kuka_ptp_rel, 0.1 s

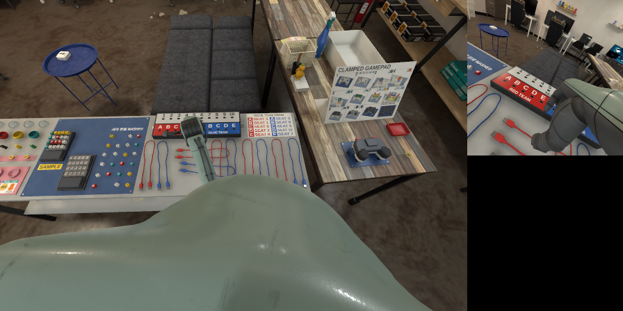R joints -34 10 103 -2 -76 21, 538 337 127, -7 17 -98, 96 28 -2, 37, tips 20 16 149, 20 91 150, 8 53 90, -14 48 80. Torso joints 660. Base. Camera 93 14 891, 45 11 -88, 23 -97 0

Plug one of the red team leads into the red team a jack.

PTP_REL {A1 0.02, A2 -0.24, A3 -2.49, A4 1.45, A5 3.44, A6 -1.18}
GRIP(24.2)
SET_thumb({thumb_x 0.0, thumb_y 3.9, thumb_z 0.0})
SET_index({index_x 1.0, index_y -3.3, index_z 0.0})
